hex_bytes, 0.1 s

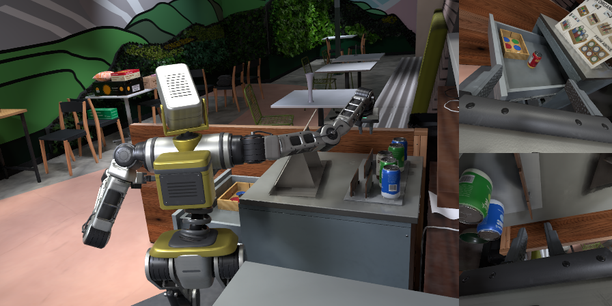R 549 523 1747, 19 85 48, -93 0 36, 31. L -380 629 1674, 79 33 52, 61 -25 -75, 110. Base. Camera 950, -3 31 95, 100 10 0

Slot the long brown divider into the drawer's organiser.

8C97D78A881980F82EC4E800800800800800800000800800800
